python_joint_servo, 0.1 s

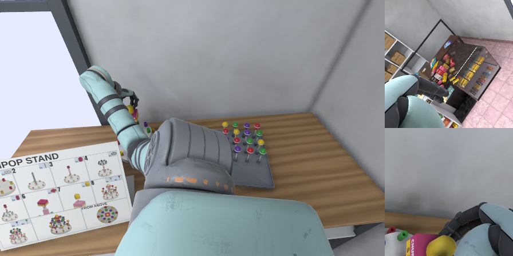R joints 26 32 46 79 17 -134 113, 317 -681 235, 3 -1 -100, -53 -85 -1, 22, tips 13 23 104, 20 57 105, 5 58 105. L joints 105 90 -62 108 131 -108 80, 417 292 606, 0 0 -100, -100 0 0, 81, tips 13 10 103, 18 -89 104, 3 -90 105. Torso joints 431. Base. Head -85 44. Camera 3 -83 718, 6 -72 -69, -100 -9 1
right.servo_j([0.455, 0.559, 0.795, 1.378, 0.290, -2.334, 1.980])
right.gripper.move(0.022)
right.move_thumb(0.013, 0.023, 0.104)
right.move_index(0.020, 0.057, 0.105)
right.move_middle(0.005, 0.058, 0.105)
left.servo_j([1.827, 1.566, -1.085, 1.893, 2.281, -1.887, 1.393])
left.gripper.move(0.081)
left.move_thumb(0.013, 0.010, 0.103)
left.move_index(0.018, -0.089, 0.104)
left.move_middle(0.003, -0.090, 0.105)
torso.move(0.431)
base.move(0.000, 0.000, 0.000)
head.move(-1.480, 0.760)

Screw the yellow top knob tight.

right.servo_j([0.494, 0.554, 0.810, 1.334, 0.242, -2.365, 2.042])
right.gripper.move(0.009)
right.move_thumb(0.013, 0.025, 0.104)
right.move_index(0.020, 0.056, 0.105)
right.move_middle(0.005, 0.057, 0.105)
left.servo_j([1.828, 1.569, -1.084, 1.896, 2.283, -1.888, 1.394])
